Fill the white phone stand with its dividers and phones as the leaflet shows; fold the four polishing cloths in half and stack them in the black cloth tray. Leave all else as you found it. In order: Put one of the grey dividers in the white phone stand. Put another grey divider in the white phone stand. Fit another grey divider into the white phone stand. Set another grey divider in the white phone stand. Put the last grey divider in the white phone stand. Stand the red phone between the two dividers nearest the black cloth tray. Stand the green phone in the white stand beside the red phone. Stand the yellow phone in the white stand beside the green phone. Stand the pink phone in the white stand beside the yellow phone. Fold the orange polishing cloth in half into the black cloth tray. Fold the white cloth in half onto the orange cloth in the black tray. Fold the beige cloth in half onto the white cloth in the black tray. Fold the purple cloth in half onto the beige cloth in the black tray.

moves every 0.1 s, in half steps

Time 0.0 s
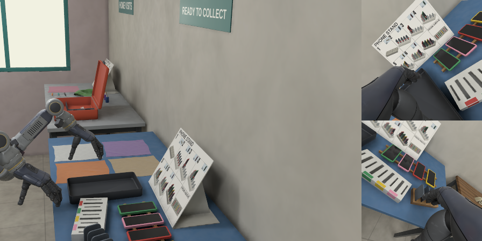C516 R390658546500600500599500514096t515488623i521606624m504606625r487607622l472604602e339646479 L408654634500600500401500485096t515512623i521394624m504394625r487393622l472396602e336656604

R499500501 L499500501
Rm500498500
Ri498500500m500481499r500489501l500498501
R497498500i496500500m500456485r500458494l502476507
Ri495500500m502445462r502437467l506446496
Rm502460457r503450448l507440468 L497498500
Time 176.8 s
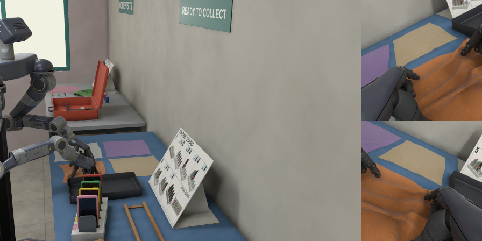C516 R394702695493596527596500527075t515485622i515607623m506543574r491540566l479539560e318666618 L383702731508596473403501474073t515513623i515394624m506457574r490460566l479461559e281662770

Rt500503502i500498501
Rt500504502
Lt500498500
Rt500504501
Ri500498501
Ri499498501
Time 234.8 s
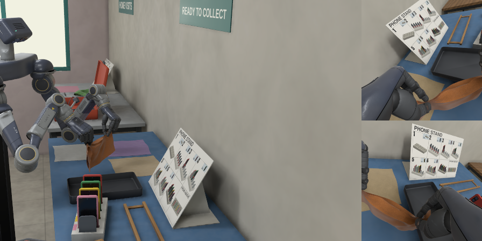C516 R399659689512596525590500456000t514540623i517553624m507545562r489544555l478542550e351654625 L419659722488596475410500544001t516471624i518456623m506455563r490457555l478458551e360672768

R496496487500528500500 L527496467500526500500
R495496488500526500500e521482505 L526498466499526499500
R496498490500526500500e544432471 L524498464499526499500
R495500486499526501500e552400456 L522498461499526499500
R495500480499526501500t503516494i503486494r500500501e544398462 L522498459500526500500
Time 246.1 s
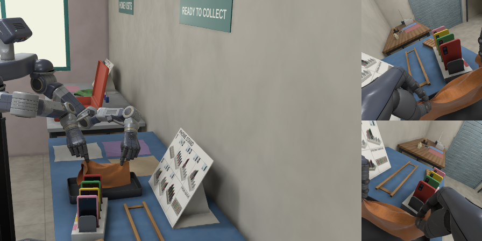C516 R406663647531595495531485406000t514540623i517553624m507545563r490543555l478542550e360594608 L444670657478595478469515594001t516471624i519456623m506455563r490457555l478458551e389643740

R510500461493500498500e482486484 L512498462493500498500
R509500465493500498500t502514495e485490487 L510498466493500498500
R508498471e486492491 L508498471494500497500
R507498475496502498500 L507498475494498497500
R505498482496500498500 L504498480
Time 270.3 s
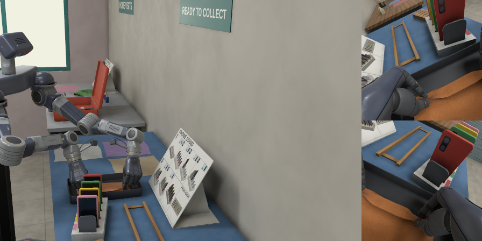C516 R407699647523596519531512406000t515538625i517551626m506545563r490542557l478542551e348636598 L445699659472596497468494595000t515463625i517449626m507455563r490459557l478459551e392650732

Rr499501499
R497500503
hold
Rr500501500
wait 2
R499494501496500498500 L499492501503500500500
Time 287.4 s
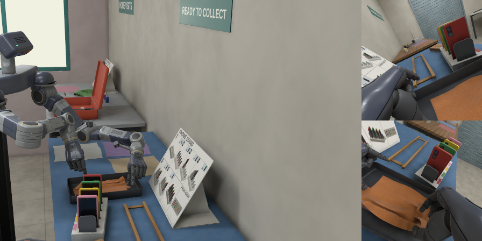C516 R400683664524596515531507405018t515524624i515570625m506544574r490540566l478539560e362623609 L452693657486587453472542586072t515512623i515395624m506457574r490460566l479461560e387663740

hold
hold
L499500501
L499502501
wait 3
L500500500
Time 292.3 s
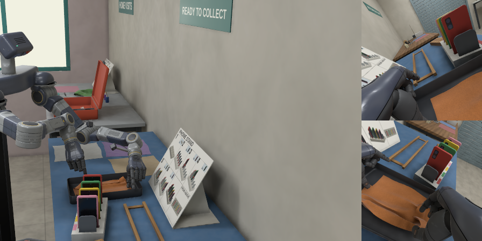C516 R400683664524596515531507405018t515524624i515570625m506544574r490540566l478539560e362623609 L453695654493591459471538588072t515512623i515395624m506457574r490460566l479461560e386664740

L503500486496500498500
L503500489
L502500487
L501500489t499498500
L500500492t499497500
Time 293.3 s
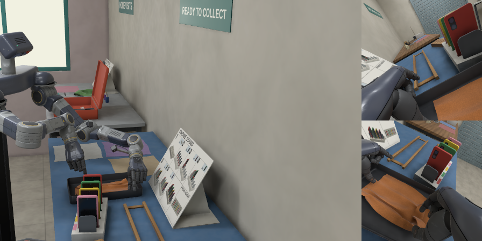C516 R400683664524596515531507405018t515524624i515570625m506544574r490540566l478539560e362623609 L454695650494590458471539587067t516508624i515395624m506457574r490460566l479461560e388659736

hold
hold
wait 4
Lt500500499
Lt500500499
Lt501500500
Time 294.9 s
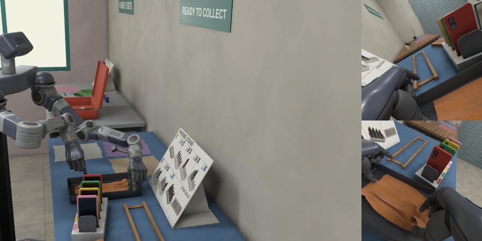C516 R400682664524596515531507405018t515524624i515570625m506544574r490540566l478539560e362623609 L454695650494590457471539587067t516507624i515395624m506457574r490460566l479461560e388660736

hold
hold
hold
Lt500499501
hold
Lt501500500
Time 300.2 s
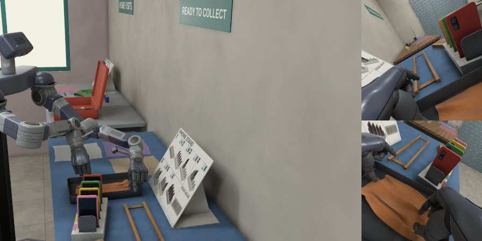C516 R406688661520597512531505405007t515531624i516563625m506544574r490540566l478539560e363624609 L456695646494590456471540587068t516508623i515395624m506457574r490460566l479461560e389656733

R520516490497500503500t500503499i500497499m500500499r500501500l501500500 L500498494497500500500t499499500
R517516489497500503500t501510497i502490497m500500498r500500499l500500498
R516516491t500498501i500501501m500500501r500500501l500500501 Lt499501500
R512520492497500500500t501505499i501495499m500500498r500500498l500500499 Lt499503499
R506524492497500500500t499493502i498507502m500500501r500500501l500500501 L499500501t499501499
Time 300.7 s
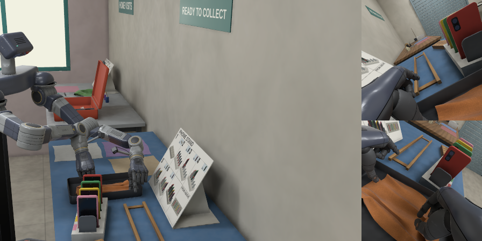C516 R411693658519598510531503405000t516539622i517554623m506544572r490541564l479539559e363625610 L456695645494589455471541586069t515509623i515395624m506457574r490460566l479461560e389655732

R503524492 Lt500499500
R500524492497500500500
R496520493
R489514494499500501500e497502497
R480506493e496496496
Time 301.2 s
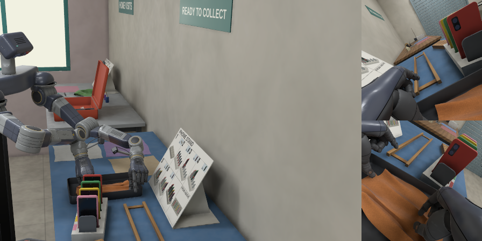C516 R410699655518598508531502405005t515532624i515561625m506544574r490540566l478539559e362628610 L456695645494589456471541587068t515508623i515395624m506457574r490460566l479461560e389654732

R475500493498500504500
R472498493497500506500
R472498496498500504500
R472498496498500504500
R472496493498500507500
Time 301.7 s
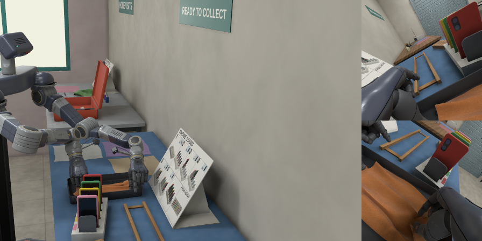C516 R403698653514599507531502405005t515532624i515561625m506544574r490540566l478539559e360628607 L456695646494589456471541587067t515508623i515395624m506457574r490460566l479461560e389655732

R472494493498500507500
R473494495498500507500e496490496
R475492496497500506500
R480490496497500506500
R487482498
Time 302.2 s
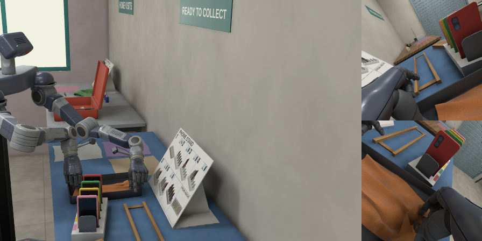C516 R396696652508600505531502405005t515532624i515561625m506544574r490540566l478539559e359626606 L456695646494589456471541587067t515508623i515395624m506457574r490460566l479461560e389654732

R494474500
R499474501
R499480501 Lt501500500
R499488501
hold
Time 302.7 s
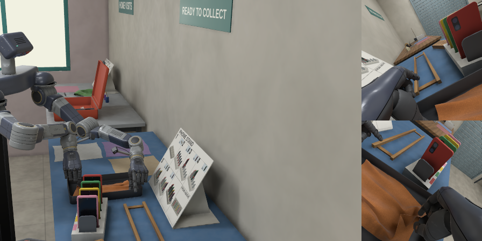C516 R396691652508600505531502405005t515532624i515561625m506544574r490540566l478539559e358623605 L456695645494589456471541587067t516508623i515395624m506457574r490460566l479461560e389654732

hold
hold
hold
hold
hold
hold
Lt499500500
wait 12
R498496507 L497490500
R498490513502500496500 L494480500
R496486517502500493500 L493474501t500503500
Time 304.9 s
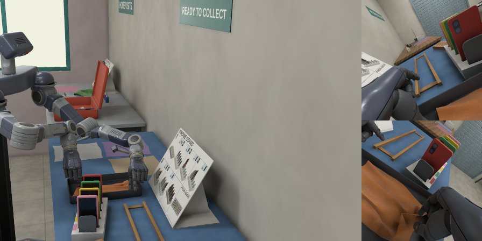C516 R396690653510599505531502405005t515532624i515561625m506544574r490540566l478539559e359623605 L455692645494589455471541586067t515508623i515395624m506457574r490460566l479461560e389655732

R496484520500500492500 L487474504t500504500
R496484520500500492500e512492513 L480482508t500504500
R496484520502500493500 L471494513
R496484520502500493500 L468500516
R496484522503500492500 L468502516503500500500
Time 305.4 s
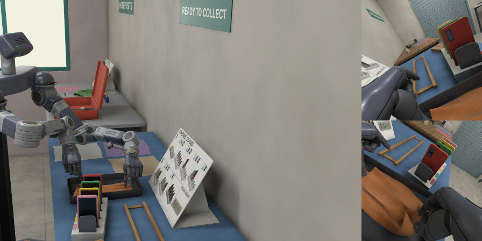C516 R396685658517598506531501405005t515532624i515561625m506544574r490540566l478539559e361622608 L449690648495589456471541586072t515513623i515395624m506457574r490460566l479461560e385664737

R496486522503500492500 L475510512
R496486520502500493500 L484518506
R497488514500500494500 L493522504
R497490511500500494500 L496520501
hold
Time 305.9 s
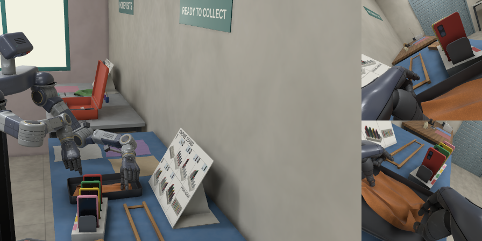C516 R395682663523597508531500405005t515532624i515561625m506544574r490540566l478539559e364623610 L446695649494590457471540587072t515512623i515395624m506457574r490460566l479461560e382669739

R498498504
L499500501
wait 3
L498500504
L498500507
L497500511
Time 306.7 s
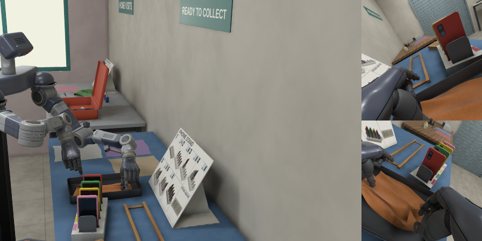C516 R395682663523597508531500405005t515532624i515561625m506544574r490540566l478539559e364623611 L446695650494590457471540587072t515512623i515395624m506457574r490460566l479461560e382669739

L494500514
L494500517
L494500517
L495500518
L495498518
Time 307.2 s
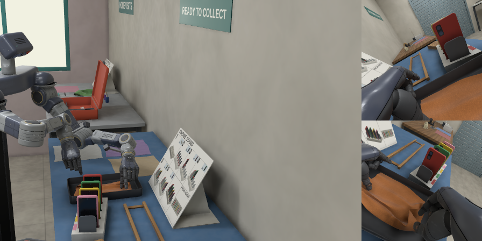C516 R395682663523597508531500405005t515532624i515561625m506544574r490540566l478539559e364623611 L445695654494590457471540587071t515512623i515395624m506457574r490460566l479461560e381672742

L493500520
L494500517
L495498515
L495500515
L495500513
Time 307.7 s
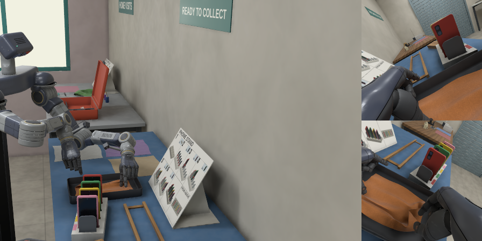C516 R395682663523597508531500405005t515532624i515561625m506544574r490540566l478539559e364623611 L444695658495590457471540587071t515512623i515395624m506457574r490460566l479461560e379674745

L497498508
L497500506
Lt499501499
Lt499502499
hold
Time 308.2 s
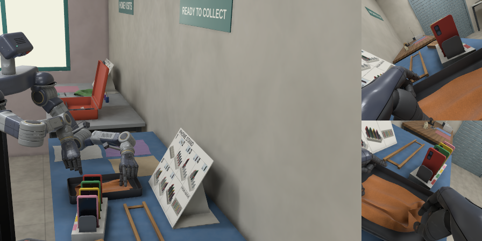C516 R395682663523597508531500405005t515532624i515561625m506544574r490540566l478539559e364623611 L444695659494590457471540587072t515513622i515395624m506457574r490460566l479461560e379675746

L499498501
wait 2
L498500504
L498500507t500499500
L495498510
L495500513
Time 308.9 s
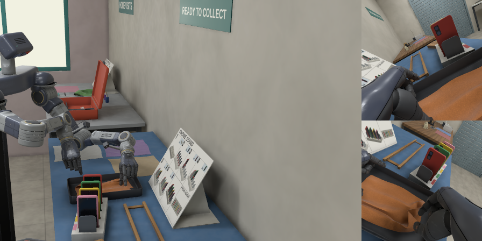C516 R395682663523597508531500405005t515532624i515561625m506544574r490540566l478539559e364623611 L443695661494590457471540587072t515512622i515395624m506457574r490460566l479461560e378675746

L495500513
L495498510
L494500505
L497500503
hold
hold
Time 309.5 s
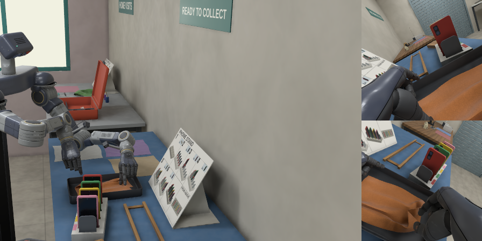C516 R395682663523597508531500405005t515532624i515561625m506544574r490540566l478539559e364623611 L443695663494590457471540587071t515512623i515395624m506457574r490460566l479461560e377677748

R500502494 L497490500
R503504489 L499480499
R504506483499500501500 L500472500503500500500
R504508480500500503500t500495500i499505500 L500468500504500502500t500493502i500504501
R504508480500500503500t500492500i499508500e488490487 L499474499507500502500t500485502i500511502
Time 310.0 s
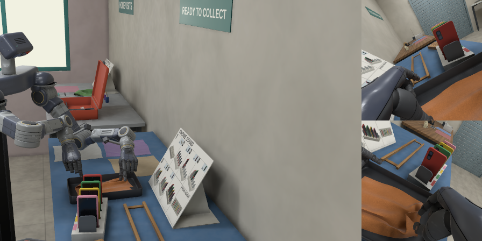C516 R397684659522597508531501405009t515529624i515563625m506544574r490540566l478539559e361623608 L443689662494591459471538588067t515509624i515398625m506457574r490460566l479461560e379675747

R504508480e488490487 L500482497510500502500i500512501
R505508479499500501500i500504500 L500492497511500503500i500513500
R505510479 L500500494515500505500i500511500
R507508478500500503500 L502504493517500504500t500498498i500512500
R507508478500500503500 L502504493515500505500t500492499i500512500
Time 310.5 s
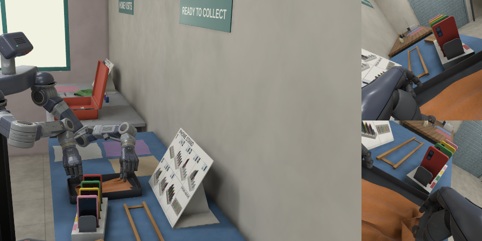C516 R399687653519598507531501405017t515524624i515569625m506544574r490540566l478539559e358621604 L444689661490595471470525592043t515495624i515418626m506457574r490460566l479461560e384669745

R505508479499500501500 L502504496515500505500t500489500i500510500
R504508480499500501500 L502504496517500504500t500489500i500505500
R505508479 L500504494517500504500t500499500
R504508478499500501500 L500504494517500504500t500492499i501510498m500500499r500500499l500500499
R505508479497500503500 L502506496515500505500t500499500i500501500m500500501r500501500l501500500
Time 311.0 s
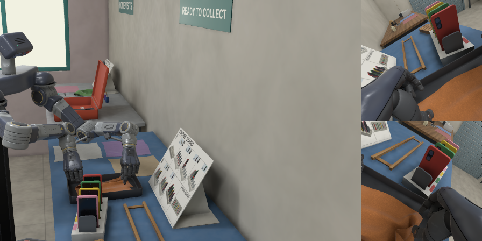C516 R400689646518598506531500405017t515524624i515569625m506544574r490540566l478539559e354622601 L444690660486598486469509595024t515483624i516430625m507457573r490460565l479461559e388662740

R505508482 L502506496514500503500t500496500m500500501r500500501
R503506486500500503500 L502502496513500502500t500493499i500504499m499500500r499500500
R502504490e497494497 L501500499510500502500t501483497i502516496m500500497r500500497l500500498
Lt500499500i500498500m500499500r500499500l499500500
L499500501t500505501m500500501r500500501
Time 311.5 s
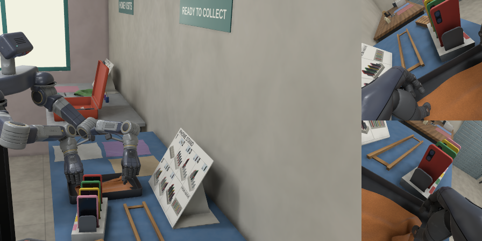C516 R401691643516599506531501405017t515524624i515569625m506544574r490540566l478539559e352621599 L445691660483598495469500595014t515474623i516433624m506456573r490460565l478461559e390656737

R499498501 Ll500500501
hold
R499500499 L499500501
R500508500499500499500 L501508501
R501518499 L506516500499500499500
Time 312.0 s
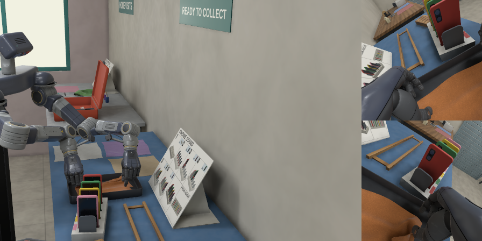C516 R401692643517598505531500405017t515524624i515569625m506544574r490540566l478539559e352621599 L445692660484599495469500595023t515480624i515427625m506457574r490460566l478461560e390656736

R501524499497500500500 L507520499497500500500
R501524499 L506522500497500500500
R500524500 L503524500
R500526500 L500524500
R499522501e504510504 L499520501
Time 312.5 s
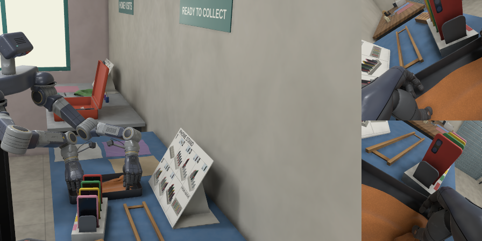C516 R402699642516599504531499405017t515524624i515569625m506544574r490540566l478539559e353626600 L447699659484598493469501595023t515480624i515427625m506457574r490460566l478461560e389657736

R499514501e504504504 L499516501
R499508501e503502503
hold
L499502501
hold
Rt500499501
Rt500504500i500496500 Lt500495500i500504500
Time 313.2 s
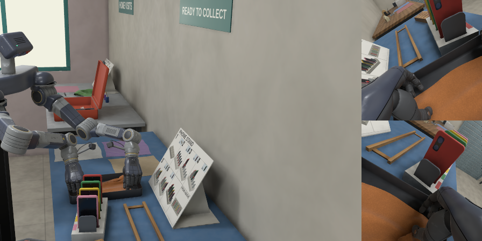C516 R402700643517599504531499405017t515525624i515569625m506544574r490540566l478539559e353626601 L447700659484598493469501595023t515480624i515427625m506457574r490460566l478461560e389657735

L499502499
R499504499t500504500i500496500 L499502496t500495500
R500504497t500504500i500496500 L500502494t500496500i500504500
Ri500496500 L500502494t499496500
R500504497t499504500i500496500 L500502494i499504500
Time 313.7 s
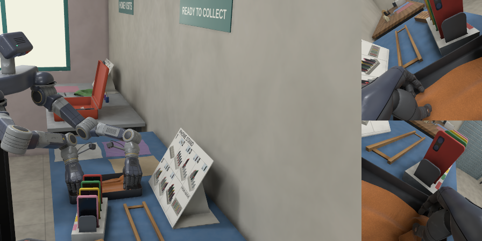C516 R402700642517599505531499405009t516529624i515563625m506544574r490540566l478539559e353626600 L447700658484598493469501595015t516474624i516432625m506457574r490460566l478461560e389656734

R500504494i500496500 L502502496t499496500i499504500
Rt499504500i500496500 L502502496t500496500i500504500
Rt500504500i501495500 L502502496t500496500i501505500
R499504499i501495500 L500502497t500496500i501505500
Rt499504500i500495500 Lt499496500i500505500
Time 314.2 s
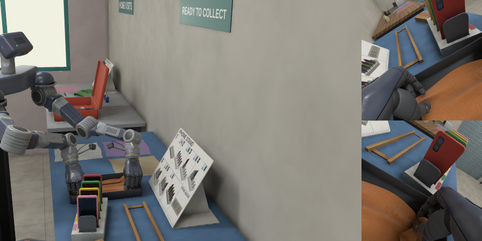C516 R403700642517599505531499405001t516534624i516556626m506544574r490540566l478539559e353626600 L447700657484598493469501595006t516469624i516439625m506457574r490460566l478461560e390654733

R499502499t499504500i500495500 L499502499t499496500i500505500
Rt499504500i500495499 Lt499496500i500505500
Rt499504500i501494499 Lt500496500i501505500
Rt500504500i501495499 Lt500496500i501505500
Lt500496500i501505500
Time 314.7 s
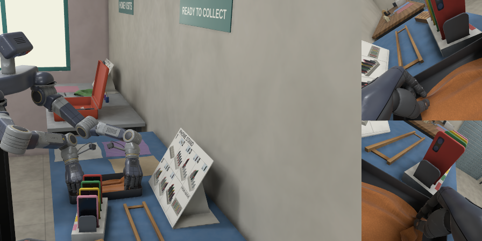C516 R403700642517599504531499405000t516537625i517552626m506544574r490540566l478539559e353626600 L447700657484598493469501595000t516463624i516446626m506457574r490460566l478461560e390654733

Rt500505498i501495498 Lt499496500i500505499
Rt501520493i503481492m500500498r500500498l501500498 Lt500495500i501506498
Rt503532485i506470484m500500497r500500497 Lt500494499i501506498
Rt504538481i507465479m500500497l501500497 Lt501487495i503513495m500500499r500500499l501500499
Rm500500497r500500497 Lt503475489i505526488m500500497r500500497l501500497
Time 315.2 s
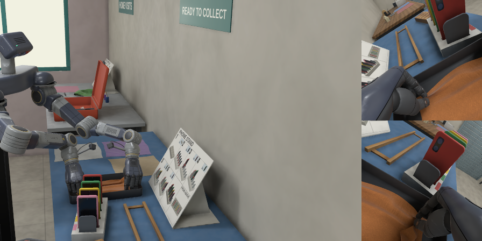C516 R403700642517599504531499405000t516538625i517551626m506544571r490540563l479539557e353626600 L448700657484598493469501595000t516461625i517447626m506457574r490460566l479461559e390654733

Rm500500497r500500497l501500498 Lt504464481i507537479
Rm500500497l500500498 Lm500500497r500500497l501500497
Rm500500497r500500497l500500498 Lm500500497r500500497l501500497
Rm500500497l500500498 Lm500500497
Rm500500497r500501497l500501498 Lm500500497r500500497l500500498
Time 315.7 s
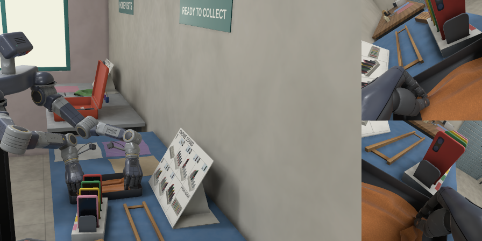C516 R403700642517599504531499405000t516538625i517551626m506544566r490540559l479539554e353626600 L447700656484598493469502595000t516462625i517449626m506457569r490460561l479461555e390654733

Rm500500497l500501498 Lm500500497r500499497l500500498
R497500500 L498498504m500500497l500500498
R499494501m500501498r500501499l500501499 L498494504m500500497r500499498l500499498
R499488501l500501499 L498488504r500499498
R497482503r499501499 L497482503m500499498
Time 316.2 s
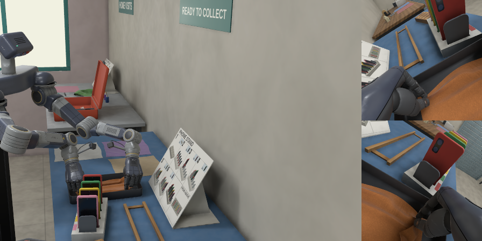C516 R403699642516599504531499405000t516538625i517551626m506545563r490542557l478541552e353625600 L448699657484598493469501595000t516462625i517449626m506457564r490459557l479460552e390654733

R496478504r499501499l500501499 L497478506r500499499l500499499
R497478506 L497476506m500499499r499499499
R498478504r500501499 L497478506l500499499
R498480504e503484500 L498480504r500499499
R498486504 L498484504e507496507
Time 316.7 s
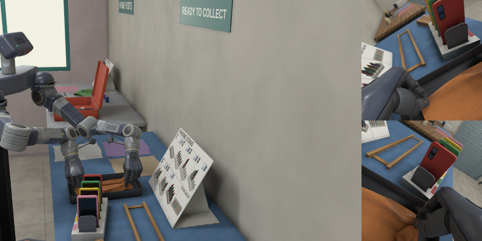C516 R402693642516599504531499405000t516538625i517551626m506545563r490543556l478542551e353622600 L447694658484598493469501595000t516462625i517449626m506455563r490458556l478459551e390655734

R498490504 L497488503
R499494501
hold
hold
hold
R499498501 L499496501
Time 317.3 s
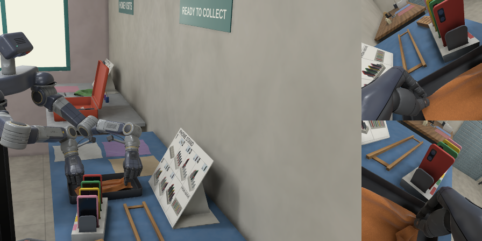C516 R402692643516599504531499405000t516538625i517551626m506545563r490543556l478542551e353621600 L447692658484598493469501595000t516462625i517449626m506455563r490457556l478458551e391654735

R499488501e500494500 L499488501e500488500
R499472501e500476500 L499472501e500472500
R499460501e500462500 L499458501e500460500
R497452503e500458500 L499452501e500458500
R497454503e500462500 L499454501e501460499
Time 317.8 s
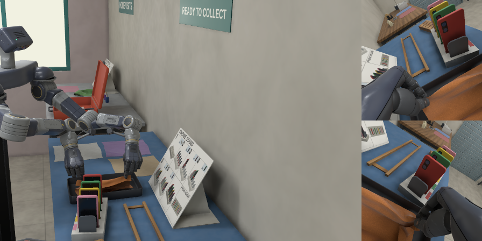C516 R402682643516599504531499405000t516538625i517551626m506545563r490543556l478542551e353614600 L447683658484598493469502595000t516462625i517449626m506455563r490457556l478458551e391646735

R499462501e500466500 L499462501e500464500
R499474499e501470501 L499474501e497468500
Re501482501 Le497480500
R499500501
hold
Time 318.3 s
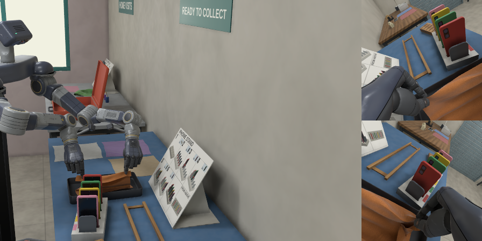C516 R402678642516599504531499405000t516538625i517551626m506545563r490543556l478542551e353607600 L447679658484598493469501595000t516462625i517449626m506455563r490457556l478458551e391640735

hold
hold
hold
R499492501499500499500 L499490501499500499500
R500486500 L499484499
R499480499496500498500 L499478499496500498500
